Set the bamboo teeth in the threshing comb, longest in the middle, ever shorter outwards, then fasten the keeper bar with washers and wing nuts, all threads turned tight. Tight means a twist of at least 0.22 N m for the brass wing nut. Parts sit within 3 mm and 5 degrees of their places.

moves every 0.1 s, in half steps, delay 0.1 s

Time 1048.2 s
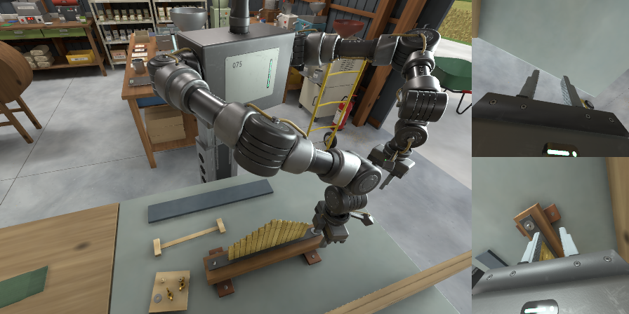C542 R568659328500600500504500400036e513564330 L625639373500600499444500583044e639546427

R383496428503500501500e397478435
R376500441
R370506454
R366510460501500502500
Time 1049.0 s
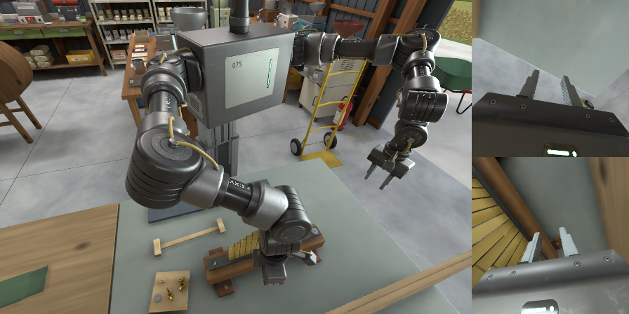C542 R520660305499600502504502400036e468560310 L624639373500600499444500583044e639546427

R363524484500486500500e379504496
R364526485500470500500e378512503
R366528485499460498500e375522511
R365530487499458498500
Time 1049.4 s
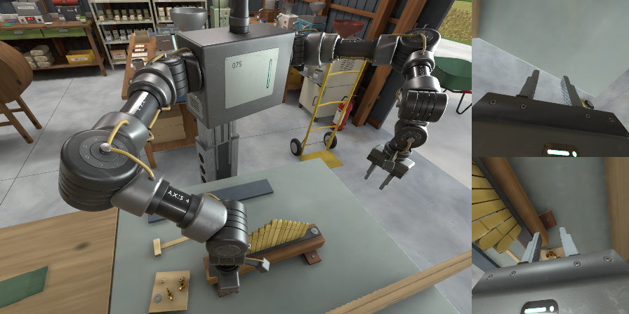C542 R497664302499600502510502401036e444561309 L624639373500600499444500583044e639546427

R365534487497456499500e382528528
R365536489497456499500e388526534
R370540489498462501500
R374542488498472501500e406524544
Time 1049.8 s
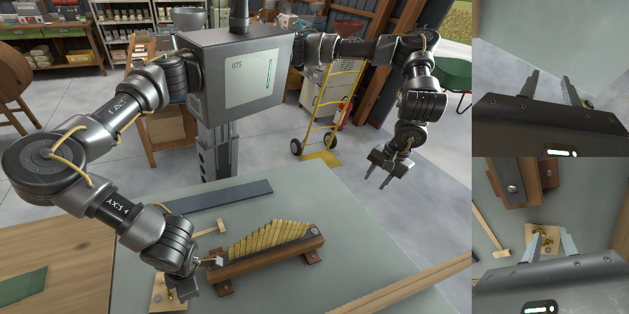C542 R467672299500600501542500409036e420566314 L624639373500600499444500583044e639547428

R396544489500484500500e432524535
R423546493e460520523
R460540497500498500500e483522511 L500502500
R486528497e497514503
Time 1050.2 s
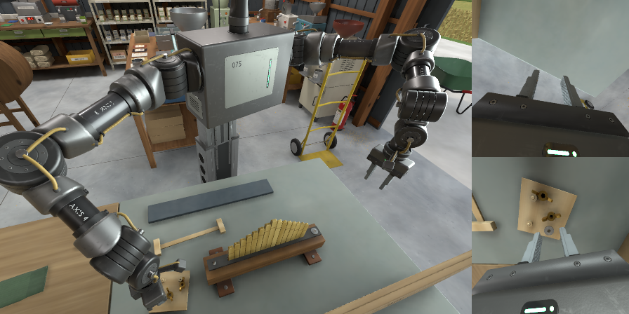C542 R447679297500600500554500416036e406570320 L624639373500600499444500583044e639546427

R499518498
R501508502
hold
hold
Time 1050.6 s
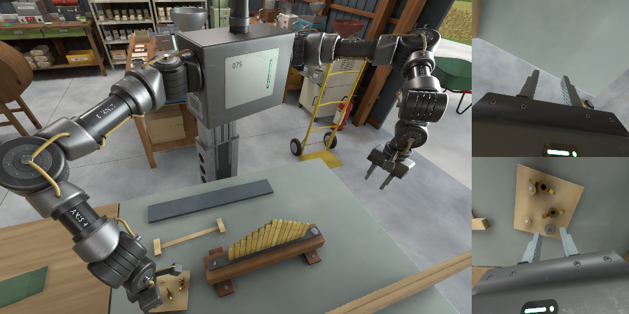C542 R444685297500600500554500416036e406573321 L624639372500600499444500583044e639546427

hold
hold
hold
R503498501
R503498501
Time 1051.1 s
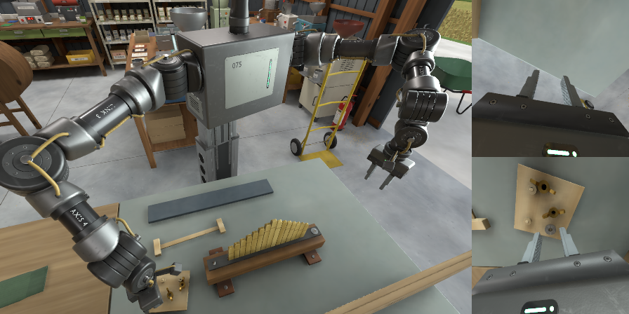C542 R444685297500600500554500416036e406573321 L624639372500600499444500583044e639546427

hold
R502500499
hold
hold
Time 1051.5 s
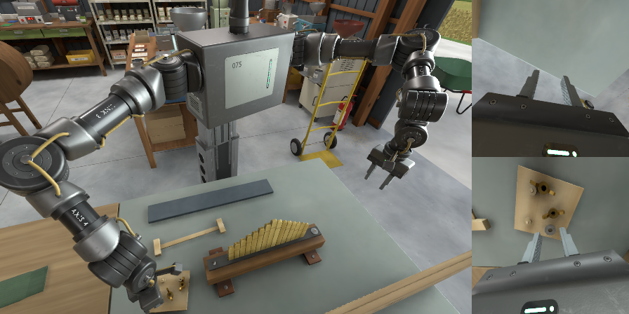C542 R444684297500600500554500416036e406572321 L624639373500600499444500583044e639546427

R498510501
R498518501498498501500
R498522501
R499520498
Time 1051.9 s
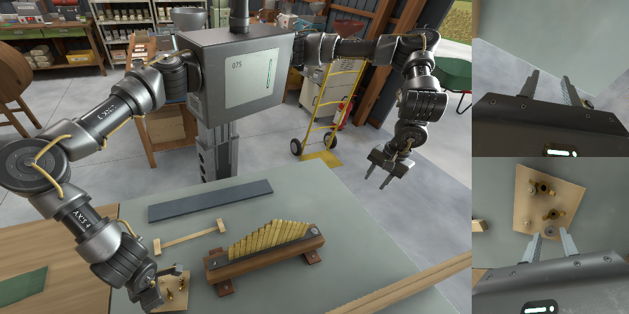C542 R444687297500600500554500416036e407573321 L624639373500600499444500583044e639546427

R499514498
R500508500500500500483
hold
hold
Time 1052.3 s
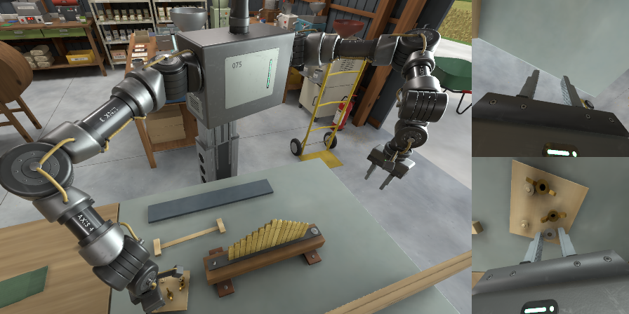C542 R444689297500600500555500416024e408575320 L624639372500600499444500583044e639546427

hold
R500498500
R500488500
R501474502
R506448504
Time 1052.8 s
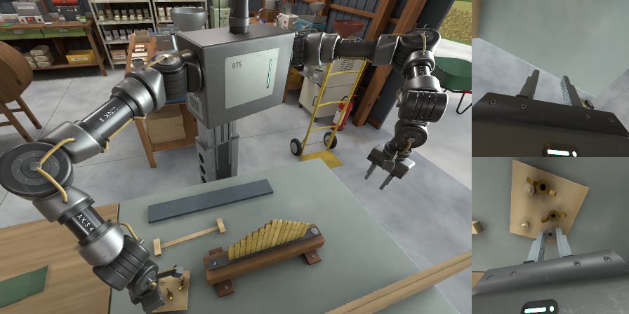C542 R444689297500600500555500416023e408575320 L624639372500600499444500583044e639546427

R516424508
R540410518500496500500
R564408529501490502500e511462491
R589422541501484502500e540468477
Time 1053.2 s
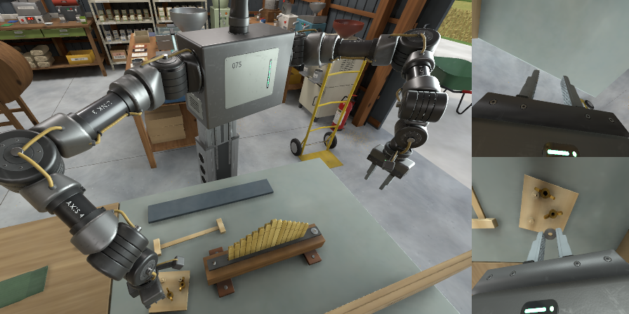C542 R447676299500600499555499417023e404569322 L624639373500600499444500583044e639546427

R604442547501478502500e563470465
R613466552500476500500
R613480552502476499500
R610494550502480499500
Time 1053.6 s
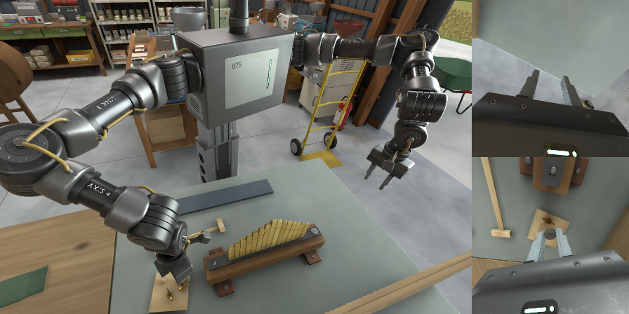C542 R466664307499600499566499425023e415564316 L624640373500600499444500583044e639547428

R595510545502486499500
R564520529502492499500
R532524515
R510520504
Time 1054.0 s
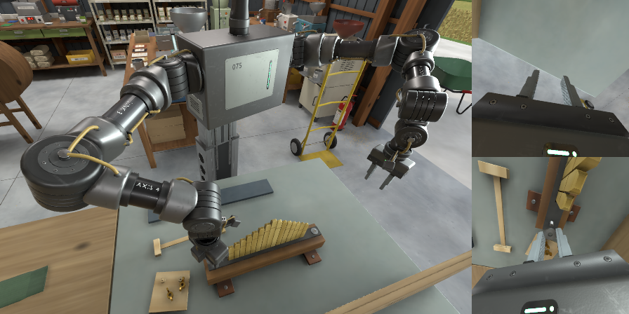C542 R485664316499600500573500432023e433566310 L624639373500600499444500583044e639547428

R501514502
hold
hold
hold
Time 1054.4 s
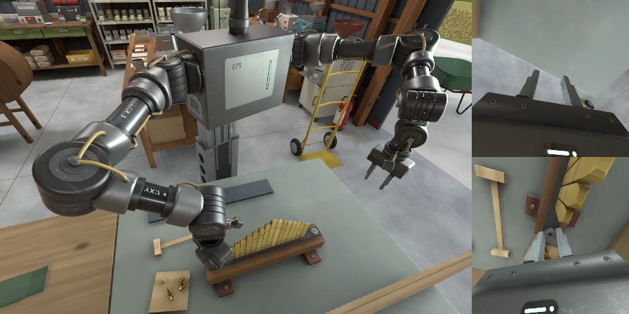C542 R486667316500600500573500432023e434568310 L624639372500600499444500583044e639547428

R500500500
R499504498
R498506496
R499510498
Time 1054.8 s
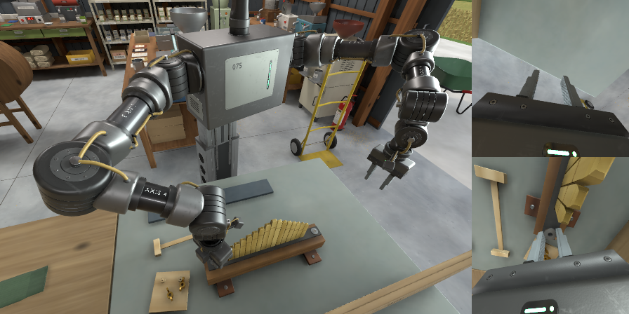C542 R486668316500600500573500432023e434568310 L624639373500600499444500583044e639547428

R500510500
R501510502
R500510500
R500510500
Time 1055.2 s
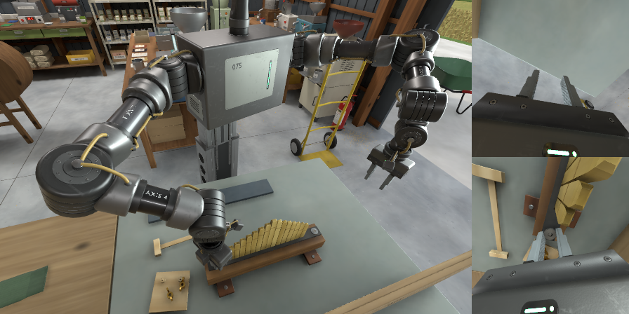C542 R486669316500600500573500432023e435569310 L624639373500600499444500583044e639547428

R498508501
hold
hold
R500500500
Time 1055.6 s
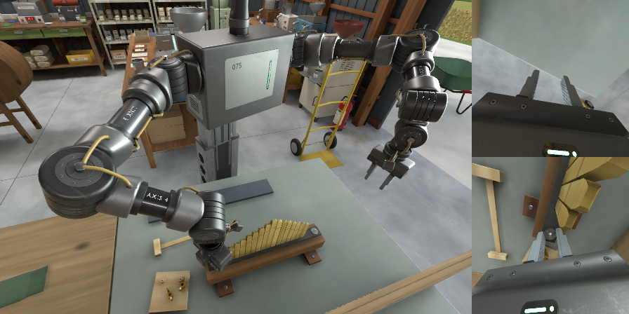C542 R486671316500600500573500432023e435570310 L624639373500600499444500583044e639547428

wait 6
R500502500500500500513
hold
hold
hold
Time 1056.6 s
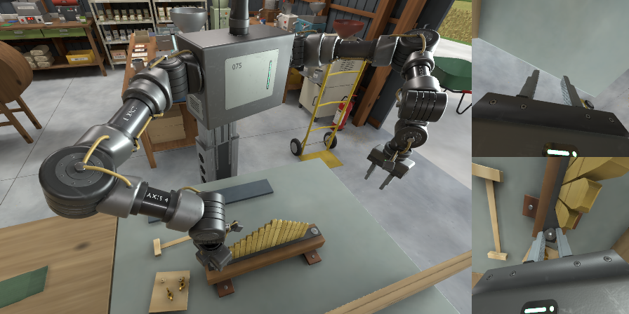C542 R486671316500600500573500432023e435570310 L624639373500600499444500583044e639547428

hold
hold
R498492501
R498480501
R487466495500490500496
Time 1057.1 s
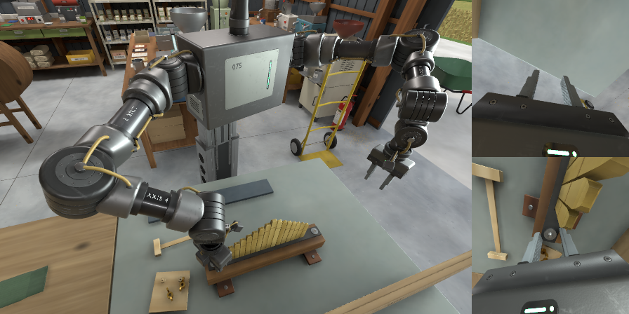C542 R486671316500600500573500432036e435570310 L624639373500600499444500583044e639547428

R466458486500472500500
R442472475500444500500
R419504467500414500500
R412540465500396500500e433504521
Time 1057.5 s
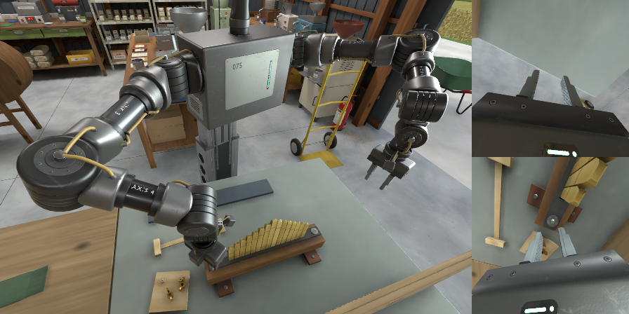C542 R480664313500600500585500447032e427565312 L625639373500600499444500583044e639547428

R417562467500394500500
R435564475500410500500
R454556484500440500500
R475544491497468499500
